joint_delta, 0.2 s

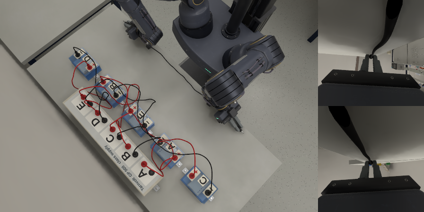R joints 10 57 -6 136 -107 79 13, 273 -409 16, 2 -87 -50, 100 2 0, 11. L joints -10 63 -8 135 -88 72 18, 264 339 17, -1 86 -50, -100 -1 0, 11. Torso joints 509. Base. Camera 690 268 1131, -20 -21 -96, -73 68 0

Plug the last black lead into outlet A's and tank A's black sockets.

R482451513515533495467489 L488445510518525503461489 B500500500
